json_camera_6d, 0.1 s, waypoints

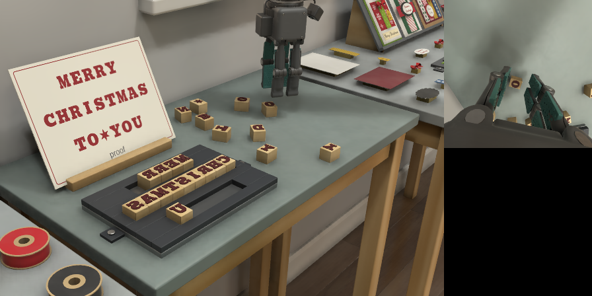R 108 -123 1074, -2 90 44, 28 43 -86, 39. Camera 1195, 2 -89 -45
{"arm": {"position": [0.108, -0.123, 1.074], "rotation": [0.960, -0.106, 0.260, 0.280, 0.433, -0.857], "gripper": 0.039}}

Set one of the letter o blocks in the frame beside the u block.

{"arm": {"position": [0.108, -0.110, 1.081], "rotation": [0.959, -0.110, 0.260, 0.282, 0.437, -0.854], "gripper": 0.039}}
